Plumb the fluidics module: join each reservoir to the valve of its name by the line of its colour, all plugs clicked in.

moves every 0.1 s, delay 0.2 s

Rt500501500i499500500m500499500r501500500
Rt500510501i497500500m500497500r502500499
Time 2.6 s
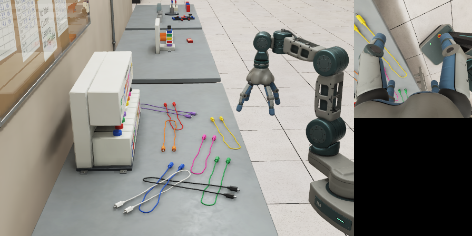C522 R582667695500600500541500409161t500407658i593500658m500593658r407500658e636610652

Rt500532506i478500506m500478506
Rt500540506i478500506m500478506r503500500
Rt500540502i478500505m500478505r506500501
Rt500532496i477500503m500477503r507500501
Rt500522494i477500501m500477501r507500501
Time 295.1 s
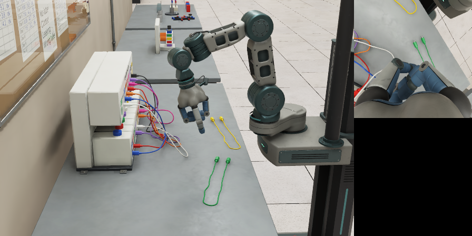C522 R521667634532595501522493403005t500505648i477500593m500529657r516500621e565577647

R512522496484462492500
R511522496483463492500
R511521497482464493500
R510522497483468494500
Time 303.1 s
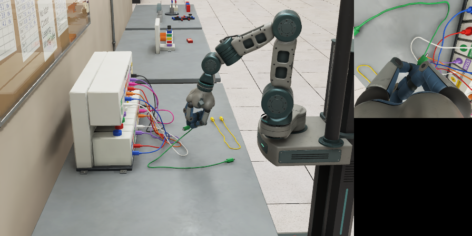C522 R512675657473596505452482586000t500503648i477500593m500518655r516500621e590576640

R477509502488537507500
R467511501489532507500
R458513501493521505500
R452513500496511503500
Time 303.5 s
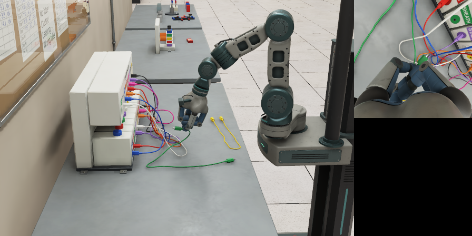C522 R502680658466594505505496600000t500503648i477500593m500518655r516500621e581576643

R451512499
R455513499
R463516499
R471518499
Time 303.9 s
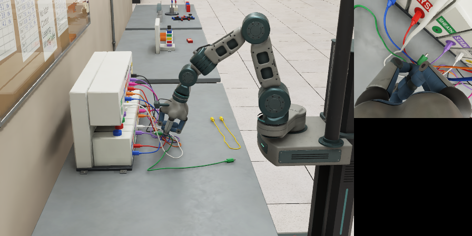C522 R482685658465594506516500599000t500503648i477500593m500519655r516500621e561580646

R478514499
R485508500
R491503500
R496500500
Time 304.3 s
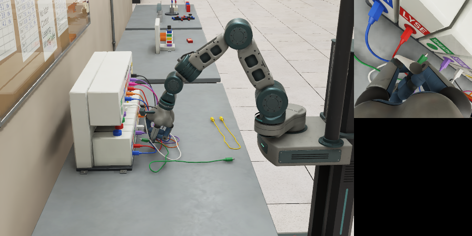C522 R472691658465593506515500599000t500503648i477500593m500519655r516500621e550585648

R498500500500500500500
hold
R500500500
hold
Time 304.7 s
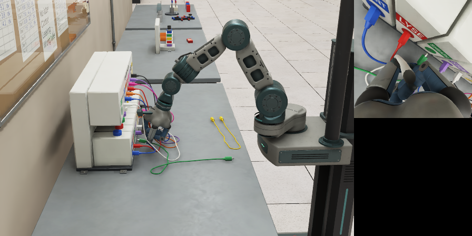C522 R470691658465593506515500599000t500503648i477500593m500519655r516500621e549585648

hold
R497499500500501498500
R495497500499502497500
R493497500499502498500
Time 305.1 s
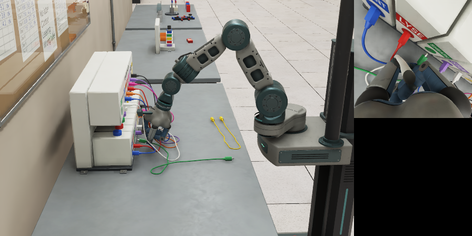C522 R470691658466594506516500599000t500503648i477500593m500519655r516500621e549585648

R494498500500501499500
R494498500
R495497500501500502500
R495495500501500504500
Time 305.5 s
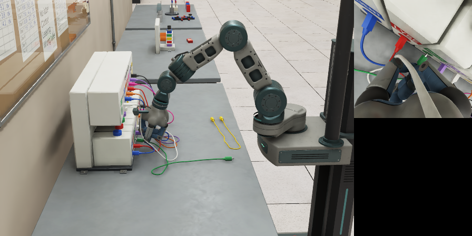C522 R468690657468595506517500598000t500503647i477500593m500518655r516500621e547586648

R495493500501500505500
R493494500500500505500m500486493
R490495500m500485492
R487496500
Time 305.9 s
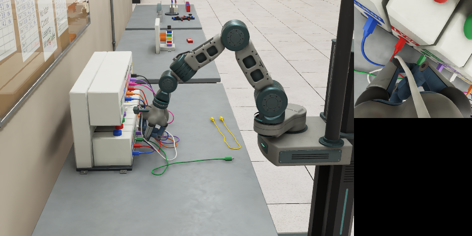C522 R468689657463593507518500598000t500503647i477500593m500519655r516500621e549585647

R486497500
R487498500
hold
R494499500501498502500
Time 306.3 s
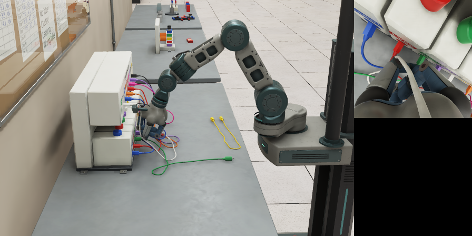C522 R466688657463593507518500598000t500503647i477500593m500519655r516500621e548586648

R497499500501497502500
R500499501
R502499501
hold
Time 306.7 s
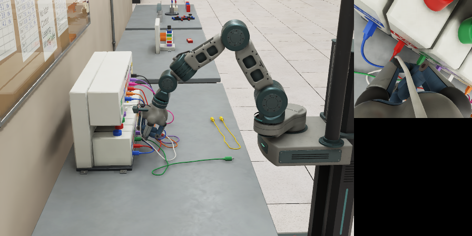C522 R466688657462592507516499599000t500503648i477500593m500518655r516500621e549585648

hold
R500500500t500493505m500506499
Rt500487508m500508499
Rt500482511m500508499
Rt500492505m500509501
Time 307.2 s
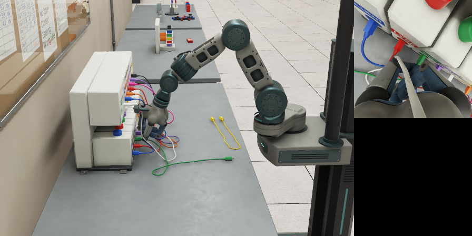C522 R467688658461592507516499599000t500501649i477500593m500520655r516500621e550585648

Rt500507496m500505502
Rt500514493m500503503
Rt500513493
Rt500508496
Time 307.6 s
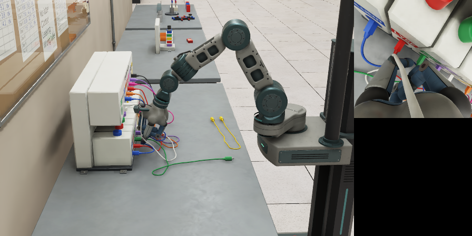C522 R467688657461592507516499599015t500495654i477500593m500529655r516500621e549585647

Rt500505497m500499501
Rt500505497
Rt500507495
Rt500504497
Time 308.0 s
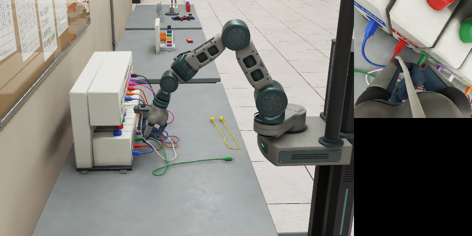C522 R467688657461592507515499599007t500503650i477500593m500529657r516500621e549585647

Rt500502499
R501499501
R503495501t500501499
R507491501
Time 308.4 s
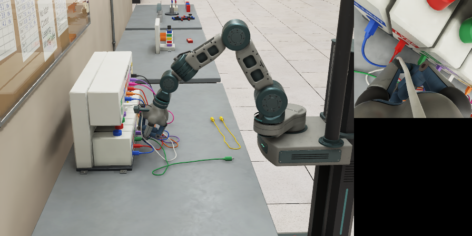C522 R467688657461592507515499599005t500504649i477500593m500528658r516500621e550585647

R514487501
R522485500
R534486500
R544488501
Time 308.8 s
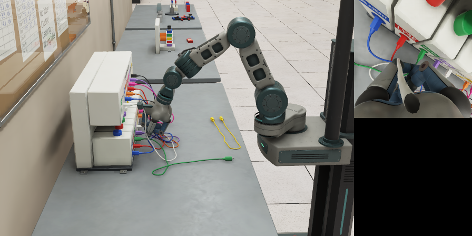C522 R472683658461592507516499599004t500505648i477500593m500528658r516500621e557582647

R549489501
R550488501501499499500
R549489500502491497500
R547491498504482495500
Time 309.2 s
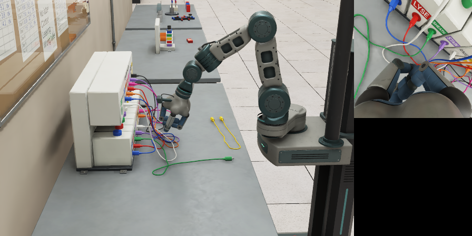C522 R493678658461592507515499599004t500505648i477500593m500528658r516500621e577577644

R536496496506473493500e527499490
R524500495507466492500
R517502494506462493500
R513503495505461494500
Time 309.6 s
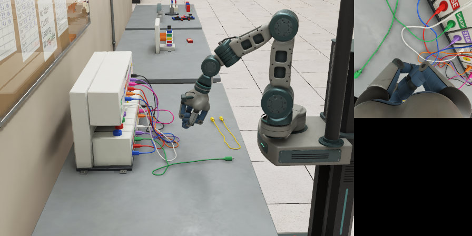C522 R509675656467594501477491597004t500505648i477500593m500528658r516500621e589576640

R513504495504461495500
R513503494503461496500
R513503495502461497500
R513503495502461498500
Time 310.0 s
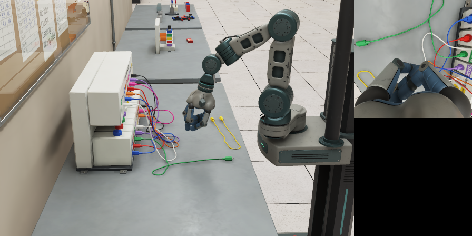C522 R515677653476597490427489568004t500505648i477500593m500528658r516500621e588576641

R513504494501461499500
R513504494499460500500
R513503494498460501500
R513503494498461502500
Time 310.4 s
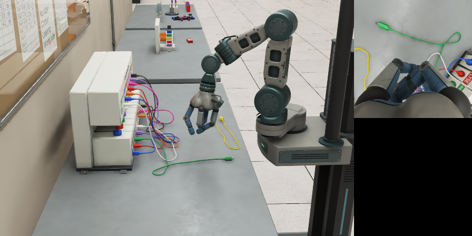C522 R521678650486597480402489515004t500505648i477500593m500528658r516500621e586576643

R514503494497461503500
R513504494495461504500
R513504495494462505500e489501504
R513504495494462506500e490501503
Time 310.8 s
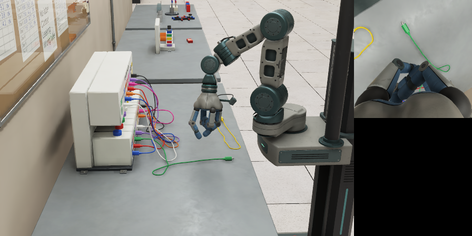C522 R527680647496596471410484459004t500505648i477500593m500528658r516500621e583576645

R515504493493462507500e492503507
R512504495492462508500
R513504495491463509500
R513504494490464509500
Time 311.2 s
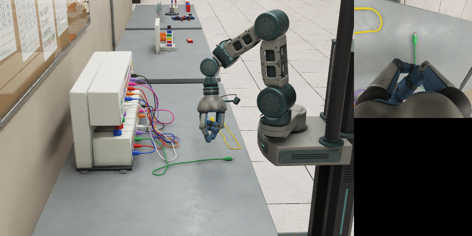C522 R533681645506592461448470420004t500505648i477500593m500528658r516500621e579577647

R512507495491468509500
R510511496492474508500
R506514497495485505500
R502514499498494502500
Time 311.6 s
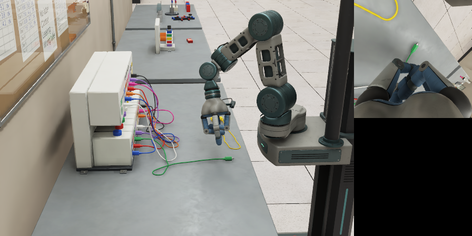C522 R538684642514588454494454411004t500505648i477500593m500528658r516500621e574578651

R500510500
R500505500
hold
hold
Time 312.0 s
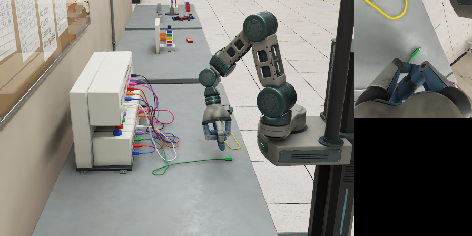C522 R539689642515587453500452412004t500505648i477500593m500528658r516500621e571579653

R500505500r507500487
R499511500
R499516499
R499519499
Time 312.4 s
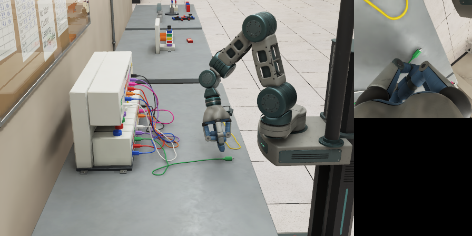C522 R539691642515587453500452412004t500505648i477500593m500528658r516500622e569580654

R499518499500499500500
R500514500
R500509500
R500506500
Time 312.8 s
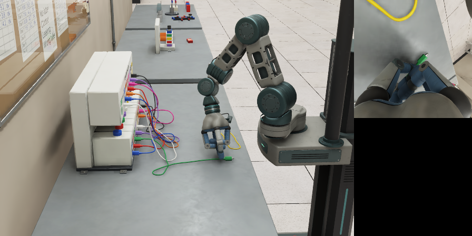C522 R538699641516587453500452412004t500505648i477500593m500528658r516500622e564583658

hold
hold
hold
Rm500493501
Rm500486495
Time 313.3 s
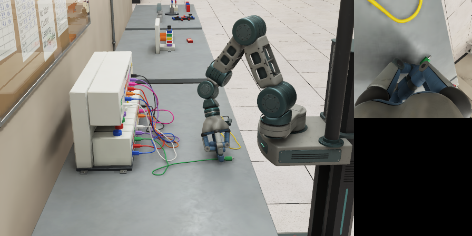C522 R538700641516587453500452412004t500506647i477500593m500528658r516500622e563583658

Rm500484493
Rm500484493
Rm500484492
hold
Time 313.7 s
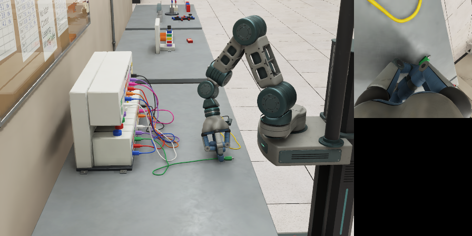C522 R539700641516587453501452412000t500505648i477500593m500522656r516500622e563583658

hold
hold
hold
R500497500501501500500
R499491500502502500500
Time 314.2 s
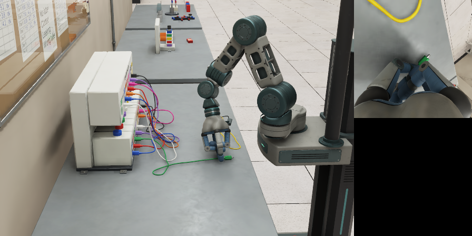C522 R539700641516587453501452412000t500505648i477500593m500521656r516500622e563583658

R499486499506503500500
R497483498510506500500e527494477
R496483496512508500500
R496484496513509501500
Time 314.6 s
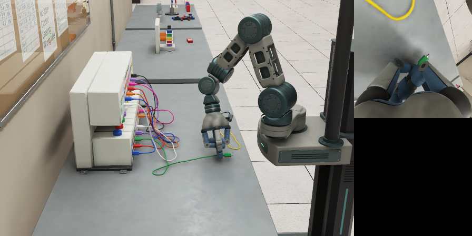C522 R538695641513590459495460409000t500505648i477500593m500520656r516500622e570580652

R495485498514509501500
R496486497513509501500
R497489497510507501500
R497492498507505501500
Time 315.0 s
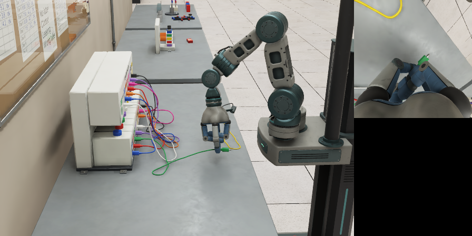C522 R536688640508597477483478404000t500505648i477500593m500520656r516500622e582577643

hold
R500499500501501501500
hold
hold
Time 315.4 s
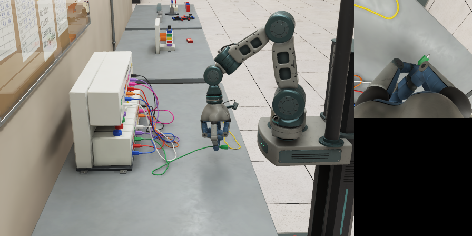C522 R535686640505598483479484404000t500505648i477500593m500520656r516500622e586577640

hold
hold
R499496500501503499500r508500484
R498491499501508499500
R495483497502516499500
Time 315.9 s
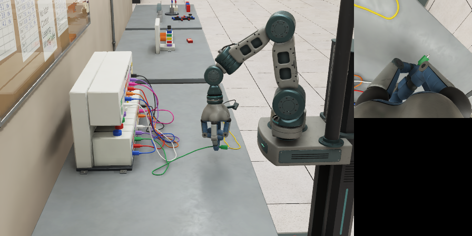C522 R535686640506598483477485404000t500505648i477500593m500520656r516500622e587577640

R493475496502523499500
R490467495503531498500
R488461494503537498500
R488459494502540498500
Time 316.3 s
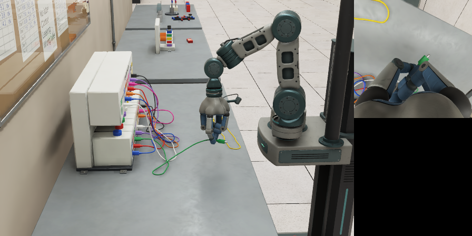C522 R532675638502599485446489416000t500505648i477500593m500520656r516500622e593576638

R488458494501541499500
R487459494501541499500
R485461494500541499500
R481467493499540500500
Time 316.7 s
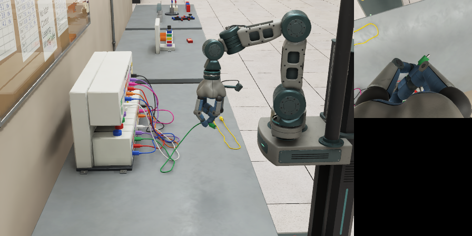C522 R526657636496599489408492462000t500505648i477500593m500520656r516500622e599576637

R476473494499540500500
R470480494498541500500
R466487493498541501500
R462493493497541502500
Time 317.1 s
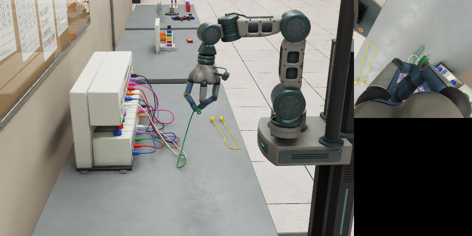C522 R516645633490599493403492521000t500505648i477500593m500520656r516500622e594576638

R459497493497541502500
R456500494496541503500
R455501493496540504500
R456500493495540504500e467511493
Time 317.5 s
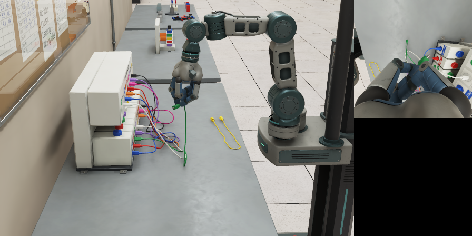C522 R499643630485599496433492574000t500505648i477500593m500520656r516500622e581577638

R457500493494540504500
R460501494494537504500
R462503495495531504500
R467508497497521504500
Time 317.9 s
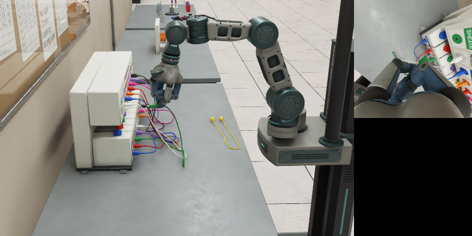C522 R480643627479598500485497599000t500505648i477500593m500520656r516500622e565582635

R472513498499510503500
R478511499499503501500
R484507500
R491503501500500501500
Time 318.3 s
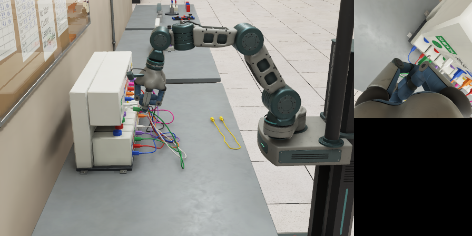C522 R468647626477597501505500600000t500505648i477500593m500520656r516500622e554587634

R496500500
hold
hold
hold
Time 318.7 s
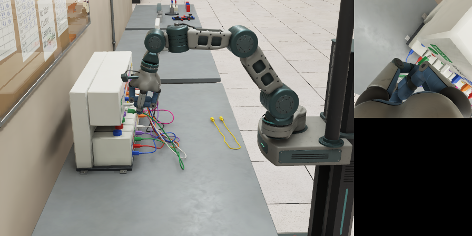C522 R465648626476597501505500600000t500505648i477500593m500520656r516500622e552588634

hold
R500500500
hold
hold
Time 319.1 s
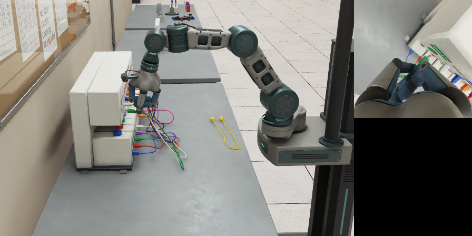C522 R465648626476597501505500600000t500505648i477500593m500520656r516500622e552588634

hold
hold
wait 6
R498499500500497498500
R495499500500495496500
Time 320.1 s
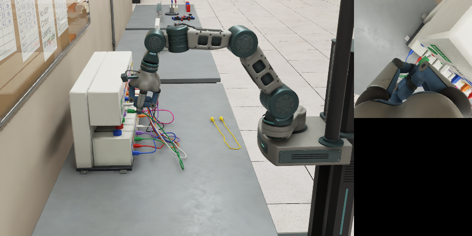C522 R465648626476597501505500600000t500505648i477500593m500519656r516500622e552588634

R493499501500495496500
R494499501500496497500
R495499500
R494499500499500502500
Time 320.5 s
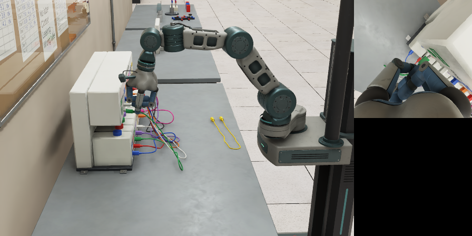C522 R463648626480598500499500600000t500505648i477500593m500519656r516500622e547590635

R495498500499500507500
R495496500500500511500t500503499
R494496500500500509500
R490498501t500504498m500486492
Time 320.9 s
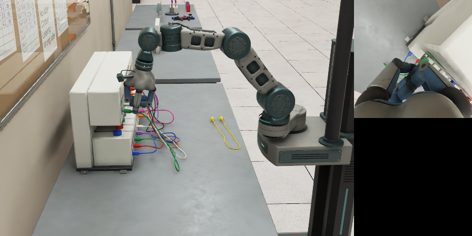C522 R461647626475597499498500600000t500505648i477500593m500519656r516500622e550588635

R488500502500500502500t500505498
R487501502t500505497m500485492
R490501500t500505497
R491499501t500505496
